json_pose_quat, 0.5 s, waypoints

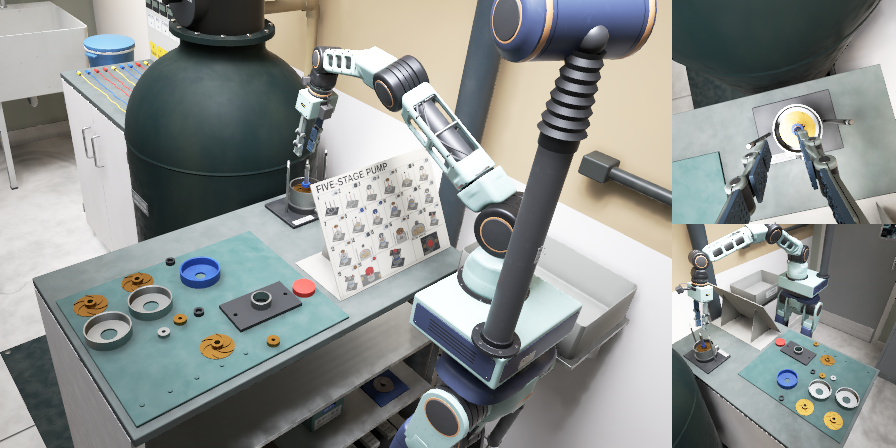R 740 -49 225, 24 1 -97, 4 -100 0, 36. Base. Camera -464 913 974, 62 -57 -55, -63 -77 8
{"arm": {"position": [0.740, -0.049, 0.225], "rotation": [0.004, -0.993, -0.017, -0.121], "gripper": 0.036}, "base": [0.000, 0.000, 0.000]}

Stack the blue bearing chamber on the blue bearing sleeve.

{"arm": {"position": [0.691, 0.108, 0.199], "rotation": [0.007, -0.992, -0.056, -0.117], "gripper": 0.076}}
